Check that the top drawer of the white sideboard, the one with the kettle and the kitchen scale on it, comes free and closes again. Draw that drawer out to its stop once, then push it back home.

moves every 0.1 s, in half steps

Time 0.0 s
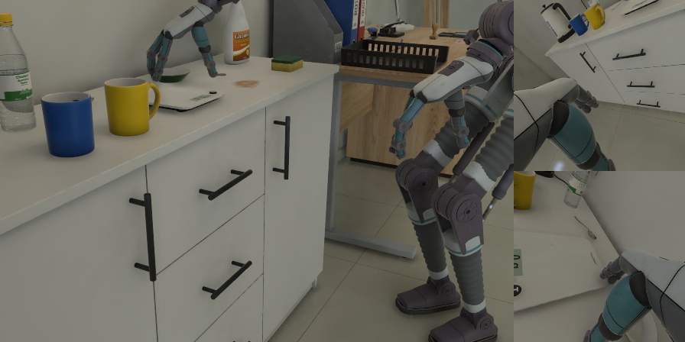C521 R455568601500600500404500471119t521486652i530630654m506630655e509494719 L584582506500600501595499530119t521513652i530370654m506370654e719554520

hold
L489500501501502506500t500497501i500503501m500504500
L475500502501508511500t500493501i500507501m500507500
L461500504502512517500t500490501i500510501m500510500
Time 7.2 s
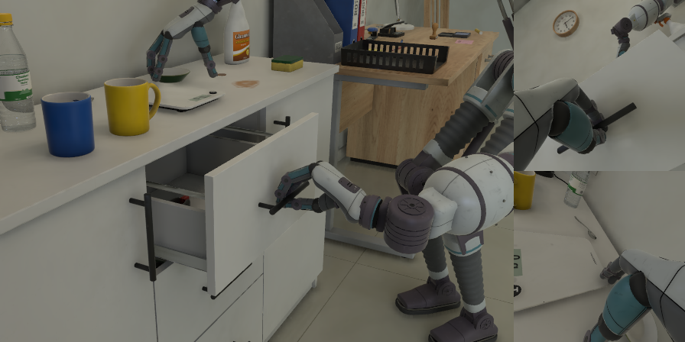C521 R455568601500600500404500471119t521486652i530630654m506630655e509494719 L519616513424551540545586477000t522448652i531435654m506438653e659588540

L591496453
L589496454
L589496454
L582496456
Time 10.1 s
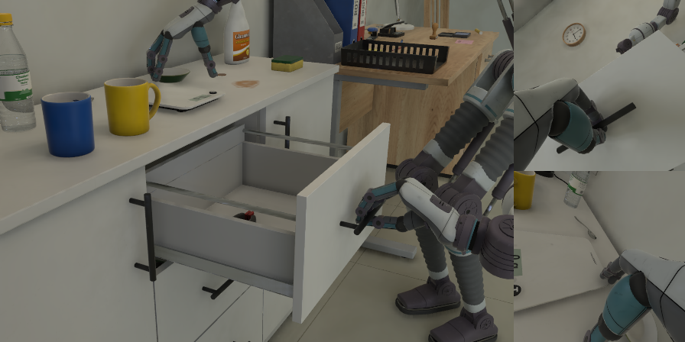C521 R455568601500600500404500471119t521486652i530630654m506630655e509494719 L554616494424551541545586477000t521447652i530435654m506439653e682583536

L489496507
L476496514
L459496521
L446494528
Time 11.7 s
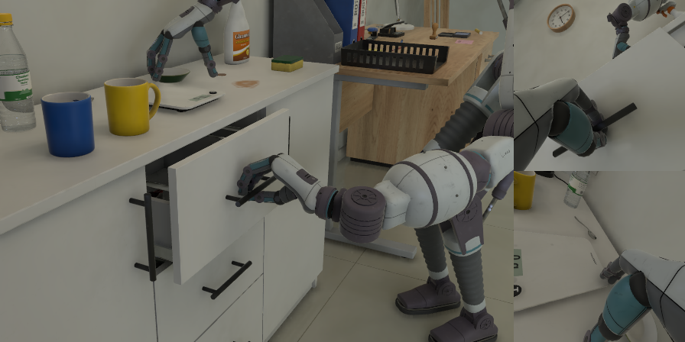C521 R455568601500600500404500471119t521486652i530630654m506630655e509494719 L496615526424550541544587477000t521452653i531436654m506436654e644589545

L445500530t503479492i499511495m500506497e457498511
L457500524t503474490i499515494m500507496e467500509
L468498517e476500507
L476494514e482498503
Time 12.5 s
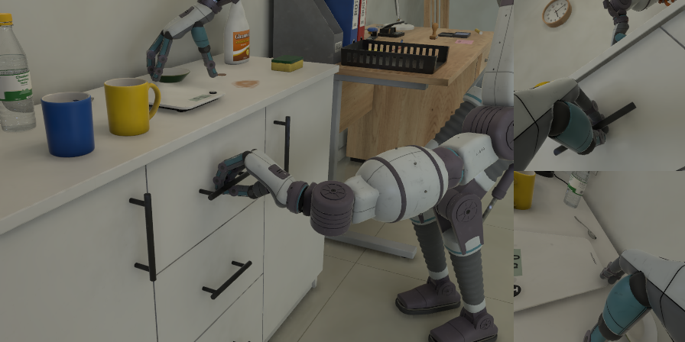C521 R455568601500600500404500471119t521486652i530630654m506630655e509494719 L484616532424550541545586477000t521448652i532438653m506439652e633589547

L495496503
L495496503
L495496503
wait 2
L504496498
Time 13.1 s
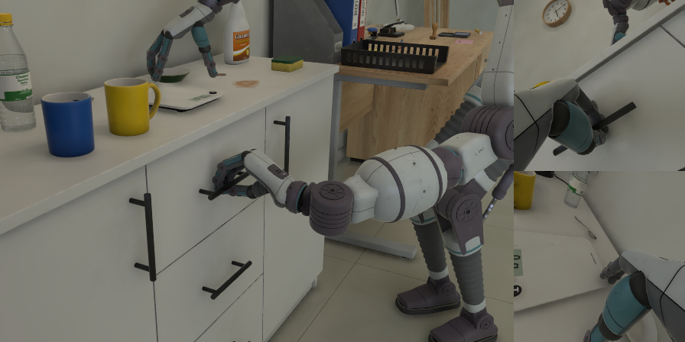C521 R455568601500600500404500471119t521486652i530630654m506630655e509494719 L484616532424550541544587477000t521449652i532438653m506439652e632589548

L509496495t503483494i498509496m500501499
Lt502497499i499499499m500494501
L505496497t500511501i500488502m500488502
Lt500515501i499483502m500482503
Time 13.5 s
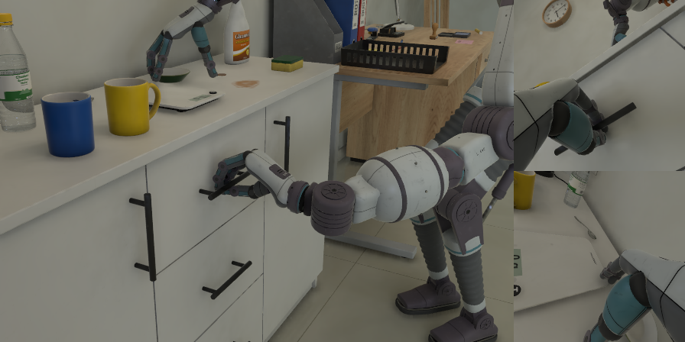C521 R455568601500600500404500471119t521486652i530630654m506630655e509494719 L485615532424550541544587477000t521451652i531435654m506434653e633589547

Lt500519501i500483501m500486501
Lt500512500i499489500m500490500
Lt500505500
Lt501499500i499496500
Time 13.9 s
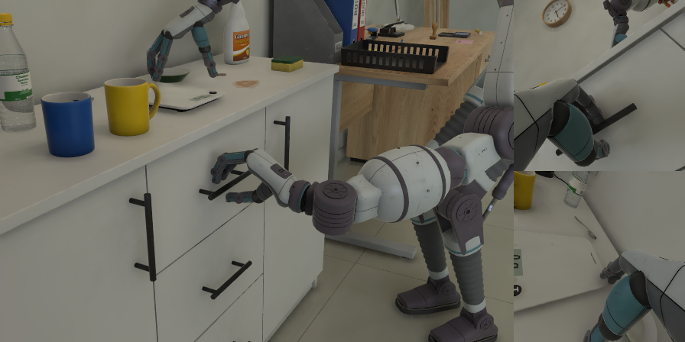C521 R455568601500600500404500471119t521486652i530630654m506630655e509494719 L485615531424550541545586477028t521468653i530420654m506420654e634589547

L500498500t501499500i499496500m500497500
L509492495i499495500m500496500
L522484489t500501500i499494501m500495501
L539470481t500505500i500495500m500495500
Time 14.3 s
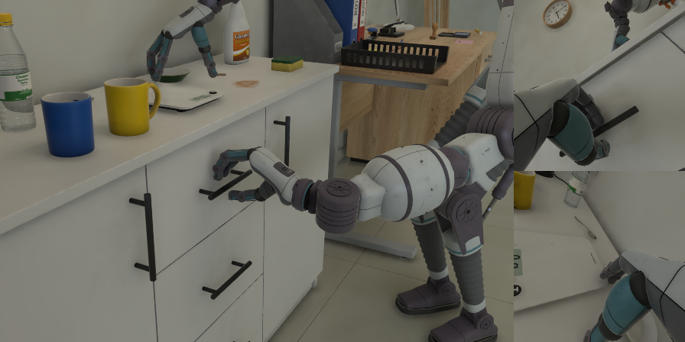C521 R455568601500600500404500471119t521486652i530630654m506630655e509494719 L487613530424551541545586477031t521467653i529415654m506416654e636589546

L553458474t500508500i501494500m500493500
L559444469t500511500i501492500m500491500
L562438468t500511500i500490500m500490500e565494471
L555438470t500512500i500489500m500489500e560492471
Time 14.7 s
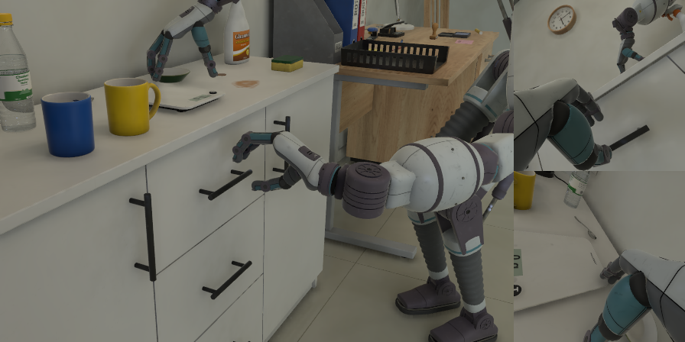C521 R455568601500600500404500471119t521486652i530630654m506630655e509494719 L500602523424551540545586476051t521478653i530406655m506406654e650589542

L545444477t500512500i500489500m500489500e547492477
L532456483t500512500i500489500m500489500
L523470488t500511500i500489500m500489500
L511486496t500511500i500489500m500489500
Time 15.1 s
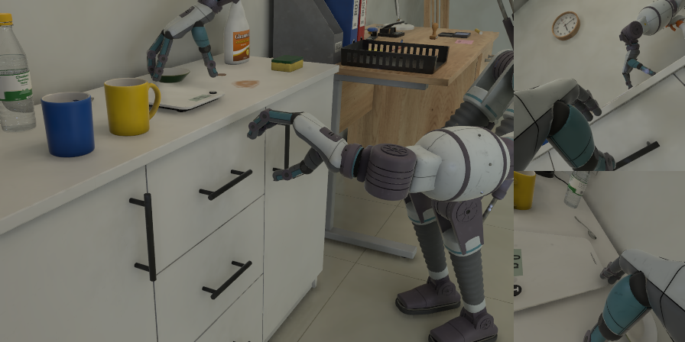C521 R455568601500600500404500471119t521486652i530630654m506630655e509494719 L508592519424551540545586476080t521492653i530392655m506392654e658587537

Lt500511500i500489500m500489500
L498500499t500512500i500490500m500489500
Lt500511500i500491500m500489500
Lt501511499i500493500m500489500
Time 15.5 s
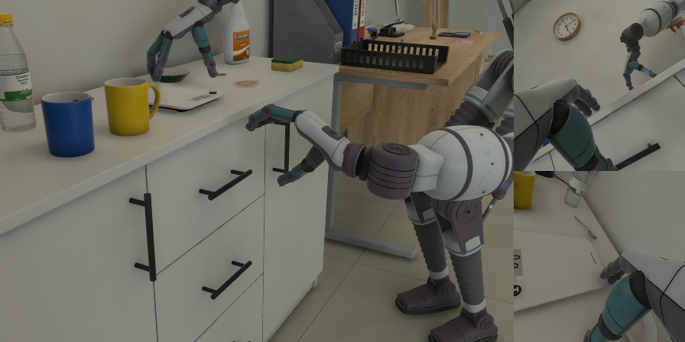C521 R455568601500600500404500471119t521486652i530630654m506630655e509494719 L508592519424551540545586477109t521507653i530378655m506378655e658587537

Li500495500m500492500
Li500495499
hold
Lt500501500
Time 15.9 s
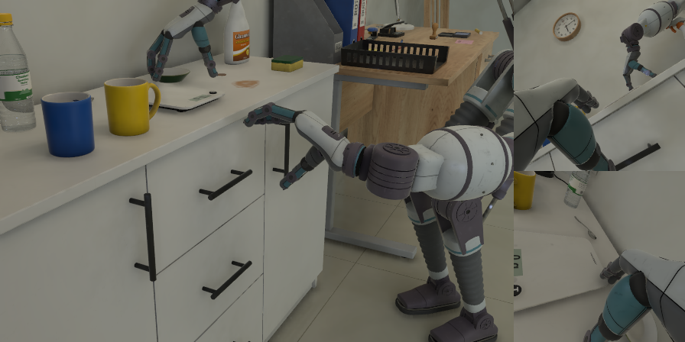C521 R455568601500600500404500471119t521486652i530630654m506630655e509494719 L508592519424550541545586477119t522513652i530371654m506370655e658587537

hold
hold
hold
hold
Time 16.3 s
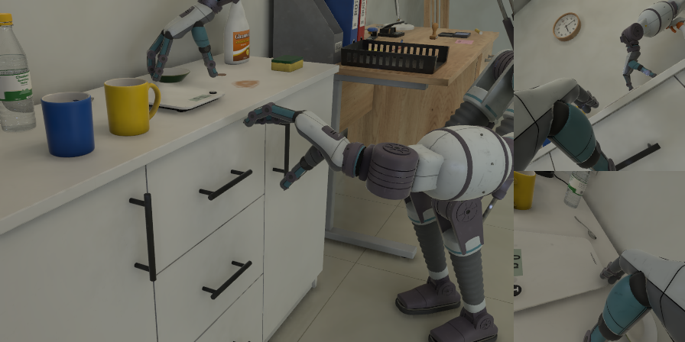C521 R455568601500600500404500471119t521486652i530630654m506630655e509494719 L508592519424550541545586477119t522514652i530370654m506370655e658587537

hold
hold
hold
hold
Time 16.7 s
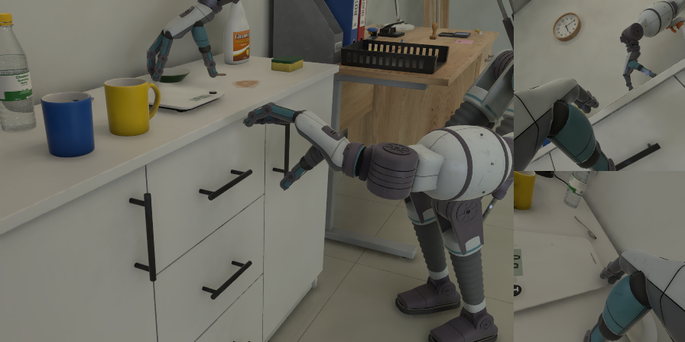C521 R455568601500600500404500471119t521486652i530630654m506630655e509494719 L508592519424550541545586477119t522514652i530370654m506370655e658587537

done
